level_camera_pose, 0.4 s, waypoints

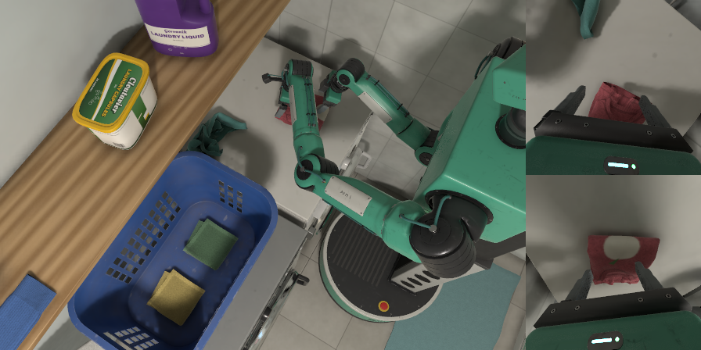R 189 1329 814, -36 93 8, -18 1 -98, 80. L 42 1314 802, -26 96 6, 17 -2 99, 102. Base. Camera 1403, -2 93 36, 100 2 0
R547832453464593508482501402080 L510828450474596506517498599102 B500500500

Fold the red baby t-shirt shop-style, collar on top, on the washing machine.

R549834449464592513469501405085 L512832457473596510530499595102
